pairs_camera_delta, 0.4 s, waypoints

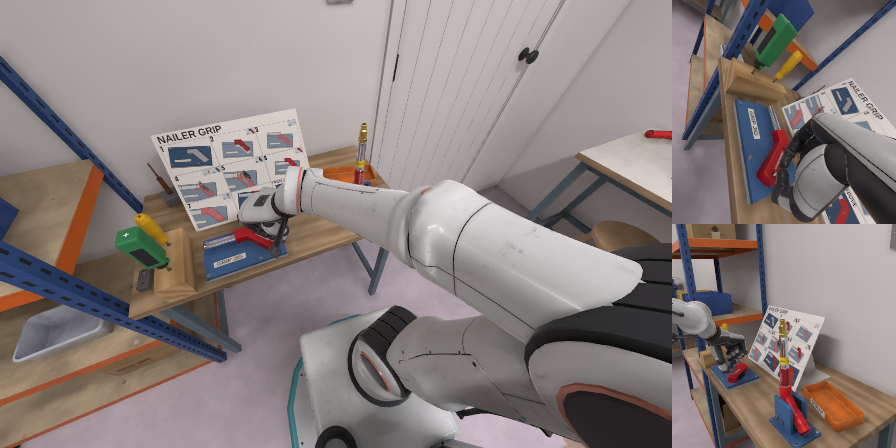R -190 34 668, 0 47 88, -93 -33 18, 0, tips 25 53 155, 27 76 157, 9 62 94, -14 59 84, -31 58 76. Base. Camera 615, 0 -62 -78

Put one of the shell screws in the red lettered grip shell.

position x=-2 y=+2 z=+3 thumb thumb_x=+1 thumb_y=+4 thumb_z=-2 index index_x=+0 index_y=-4 index_z=-2 middle middle_x=+0 middle_y=+0 middle_z=+0 ring ring_x=-1 ring_y=+0 ring_z=+0 little little_x=+1 little_y=+0 little_z=+0 | base forward=+0 left=+0 turn_left=+0.0
